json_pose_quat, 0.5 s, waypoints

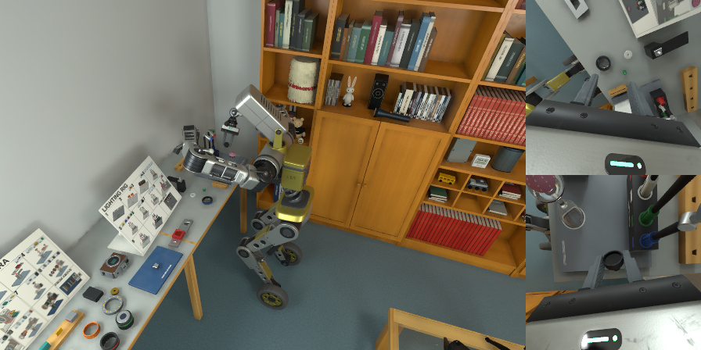R 468 -318 108, 8 49 -87, 97 16 17, 34. L 440 130 243, 0 0 -100, 76 -65 0, 53. Base. Camera -303 1242 1227, 25 -74 -62, -94 -34 3
{"right": {"position": [0.468, -0.318, 0.108], "rotation": [0.129, -0.609, -0.750, -0.221], "gripper": 0.034}, "left": {"position": [0.440, 0.130, 0.243], "rotation": [0.002, 0.908, 0.419, 0.000], "gripper": 0.053}, "base": [0.000, 0.000, 0.000]}

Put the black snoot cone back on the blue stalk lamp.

{"right": {"position": [0.472, -0.346, 0.133], "rotation": [0.235, -0.766, -0.537, -0.265], "gripper": 0.000}}
